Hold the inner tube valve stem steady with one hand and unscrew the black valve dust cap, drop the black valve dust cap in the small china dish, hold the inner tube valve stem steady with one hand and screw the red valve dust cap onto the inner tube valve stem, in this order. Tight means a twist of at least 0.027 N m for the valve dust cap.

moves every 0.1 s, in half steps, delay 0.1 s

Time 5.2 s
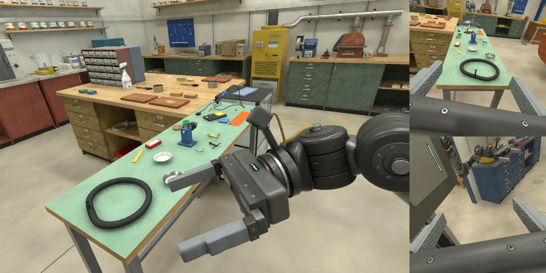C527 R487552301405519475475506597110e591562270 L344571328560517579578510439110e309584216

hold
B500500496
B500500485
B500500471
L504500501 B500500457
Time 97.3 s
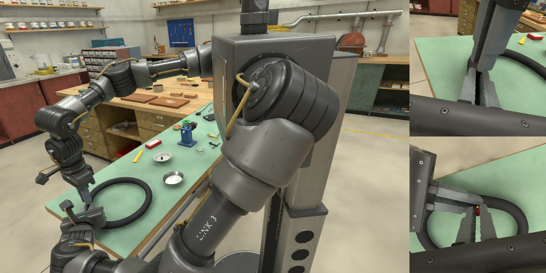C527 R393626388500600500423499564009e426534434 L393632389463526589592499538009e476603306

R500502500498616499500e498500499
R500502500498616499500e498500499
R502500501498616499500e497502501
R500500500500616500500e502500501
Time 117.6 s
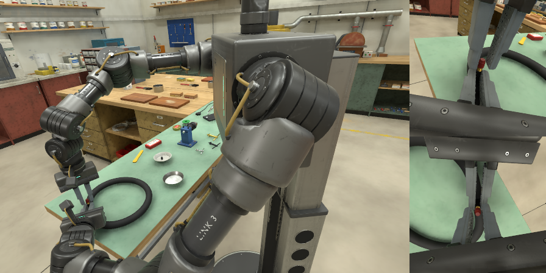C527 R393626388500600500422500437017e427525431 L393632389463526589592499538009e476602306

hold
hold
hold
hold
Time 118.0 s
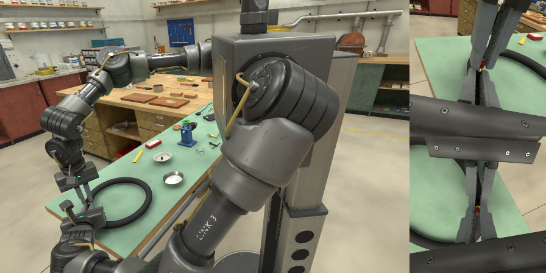C527 R393626388500600500422500437009e426525431 L393632389463526589592499538009e476602306

hold
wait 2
R501500498500546500500
R501500498500594500500
R500500500498616499500
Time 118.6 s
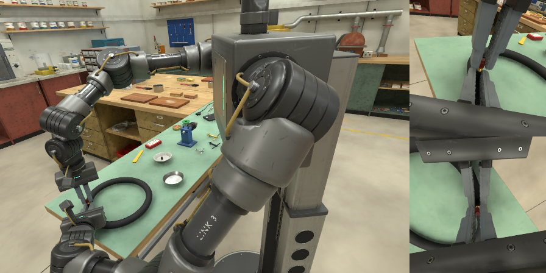C527 R393626388500600500411500454009e426526431 L393632389463526589592499538009e476602306

R500500500498618499500
R500500500500618500500
R503500499500616500500
R503500499500618500500e501518507
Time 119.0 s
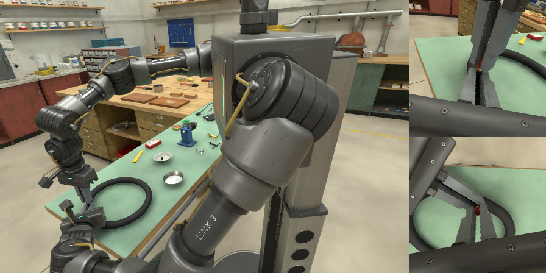C527 R393626388500600500411500545009e426533434 L393632389463526589592499538009e476602306

R500500500500618500500e501510503
R500500500500618500500e502504501
R500500500500616500500e502498501
R500500500500620500500e502496501
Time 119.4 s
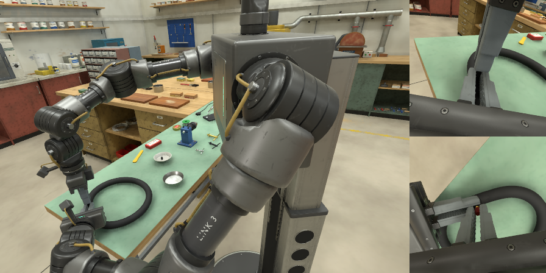C527 R393627388500600500463500593009e426535434 L393632389463526589592500538009e476603306

R500498500499618502500e498500504
R500498500499618502500e500502506
R500500500500620500500e502500501
R500500500498620499500e499498502
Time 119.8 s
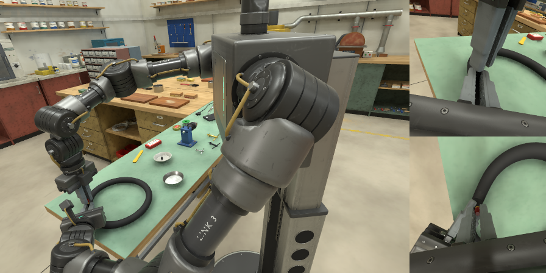C527 R393626388500600500544500590009e426535434 L393632389463526589592500538009e476603306

R501500498500620500500e502498501
R500500500500618500500e500500500
R501500498500618500500e502500501
R500498500500618500500e500500500
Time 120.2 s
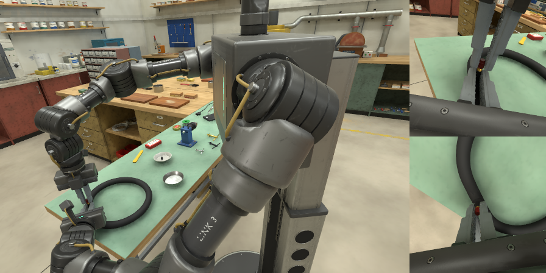C527 R393627388500600500596500527009e426534434 L393632389463526589592500538009e476603306

R502500501500618500500e501498503
R500500500500620500500e502500501
R500500500500618500500e500502500
R500500500500618500500e501504503
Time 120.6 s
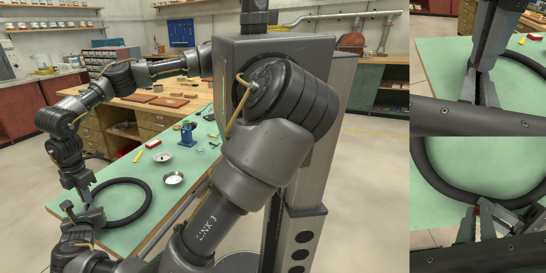C527 R393627388500600500585500447009e426534434 L393632389463526589592500538009e476603306

R500500500499620502500e500502506
R500500500499620502500
R502500501500612500500
R502500501500572500500
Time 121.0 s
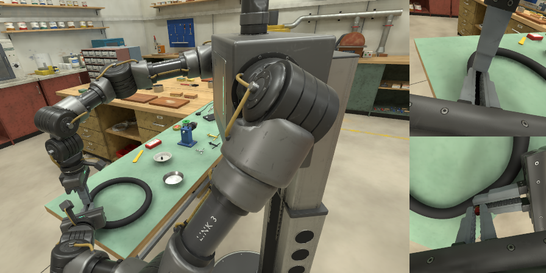C527 R393627388500600500517500401009e426536434 L393632389463526589592500538009e476603306

R500500500500528500500
hold
hold
hold
R501500498500500500514
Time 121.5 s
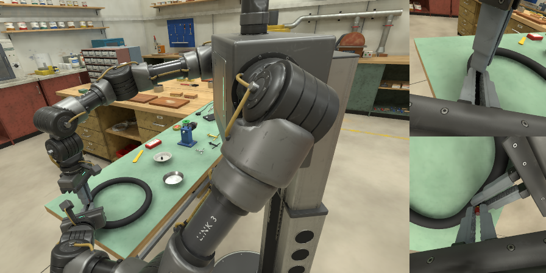C527 R393627388500600500496500400009e426538434 L393632389463526589592499538009e476603306

R501500498500500500508
hold
hold
hold
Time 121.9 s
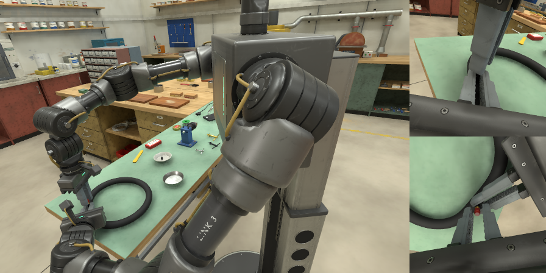C527 R393627388500600500495500400017e426538434 L393632389463526589592499538009e476603306

hold
R500498500500474500500
R500498500500430500500
R502500501500396500500e497472497
R501500503500384500500
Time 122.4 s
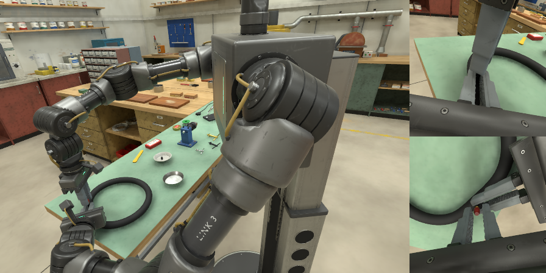C527 R393626388500600500517500401017e426537434 L393632389463526589592499538009e476603306

R501498503500382500500
R500500500500382500500
R500500500500380500500
R500500500500382500500e502470490
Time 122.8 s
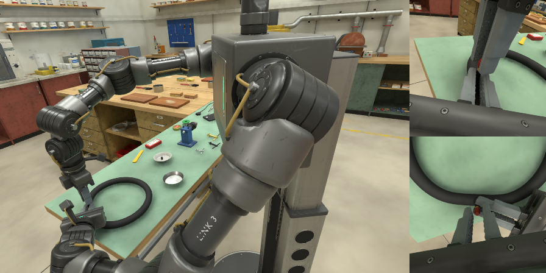C527 R393627388500600500584500446017e426531433 L393632389463526589592499538009e476603306

R500498500500382500500
R502498501500382500500e500480494
R502500501500382500500e501492498
R499500502500382500500e499502502
